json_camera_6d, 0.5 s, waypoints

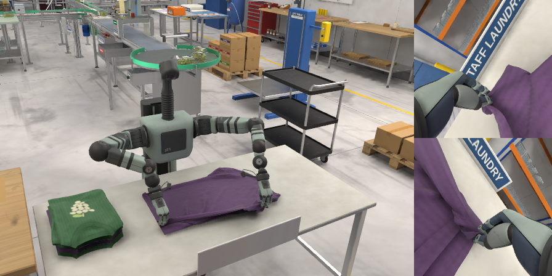R -198 388 1714, -3 90 43, 50 39 -78, 0, tips 12 30 105, 17 42 105, 2 41 107, -10 39 103. L 265 316 1770, -2 90 44, -28 -42 86, 0, tips 12 -31 105, 18 -44 106, 3 -43 106, -11 -38 102. Base. Camera 1925, 2 -90 -43
{"right": {"position": [-0.198, 0.388, 1.714], "rotation": [0.868, -0.185, 0.461, 0.495, 0.387, -0.778], "gripper": 0.000, "thumb": [0.012, 0.030, 0.105], "index": [0.017, 0.042, 0.105], "middle": [0.002, 0.041, 0.107], "ring": [-0.010, 0.039, 0.103]}, "left": {"position": [0.265, 0.316, 1.770], "rotation": [-0.959, 0.108, -0.262, -0.283, -0.423, 0.861], "gripper": 0.000, "thumb": [0.012, -0.031, 0.105], "index": [0.018, -0.044, 0.106], "middle": [0.003, -0.043, 0.106], "ring": [-0.011, -0.038, 0.102]}, "base": [0.000, 0.000, 0.000]}

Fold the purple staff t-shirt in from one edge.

{"right": {"position": [-0.198, 0.388, 1.714], "rotation": [0.868, -0.184, 0.461, 0.495, 0.387, -0.778], "gripper": 0.000, "thumb": [0.017, 0.064, 0.087], "index": [0.016, 0.024, 0.096], "middle": [0.005, 0.029, 0.100], "ring": [-0.010, 0.039, 0.103]}, "left": {"position": [0.278, 0.338, 1.751], "rotation": [-0.959, 0.108, -0.262, -0.283, -0.423, 0.861], "gripper": 0.000, "thumb": [0.017, -0.065, 0.088], "index": [0.016, -0.024, 0.096], "middle": [0.004, -0.033, 0.100], "ring": [-0.011, -0.038, 0.102]}, "base": [0.000, 0.000, 0.000]}
